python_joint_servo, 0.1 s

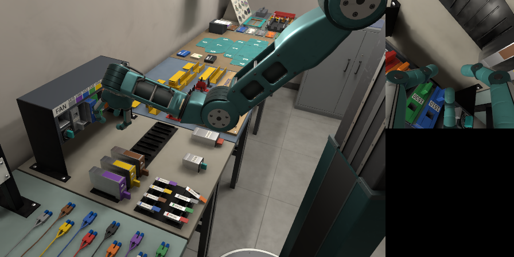R joints 14 30 75 -50 -84 -90, 578 -237 152, 28 -24 -93, 22 96 -19, 43, tips 0 -31 152, 26 15 152, -26 15 152. Torso joints 811. Base. Camera 395 551 684, -8 -81 -58, -100 4 7
arm.servo_j([0.248, 0.524, 1.311, -0.868, -1.462, -1.576])
arm.gripper.move(0.043)
arm.move_thumb(0.000, -0.031, 0.152)
arm.move_index(0.026, 0.015, 0.152)
arm.move_middle(-0.026, 0.015, 0.152)
torso.move(0.811)
base.move(0.000, 0.000, 0.000)

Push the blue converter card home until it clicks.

arm.servo_j([0.256, 0.595, 1.185, -0.871, -1.422, -1.537])
arm.gripper.move(0.044)
arm.move_thumb(0.000, -0.030, 0.152)
arm.move_middle(-0.027, 0.015, 0.152)
base.move(0.000, 0.000, -0.001)
